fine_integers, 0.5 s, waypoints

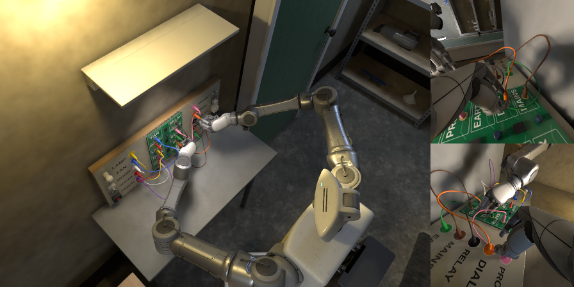R 761 -175 254, 93 -1 -37, -2 100 -6, 11, tips 15 31 135, 17 70 136, 7 47 81, -11 43 71. L 798 -51 127, 86 -12 -49, 13 99 0, 8, tips 16 -33 134, 17 -68 135, 7 -47 80, -10 -43 72. Base. Camera 113 529 1492, 35 -43 -83, -72 -69 6
76133,-17529,25434,-588,19535,-471,1095,1532,3107,13451,1667,6952,13576,705,4692,8077,-1068,4338,7112,79830,-5142,12680,1381,20850,-819,815,1570,-3304,13387,1652,-6774,13514,670,-4703,8011,-1020,-4347,7157,0,0,0

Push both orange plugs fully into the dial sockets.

78509,-18427,25178,-1823,15424,-1524,1129,1560,3081,13451,1656,7000,13578,701,4681,8075,-1068,4293,7100,79925,-5152,12676,1363,20889,-815,871,1563,-3228,13387,1655,-6823,13521,683,-4668,8002,-1120,-4347,7157,13,0,2
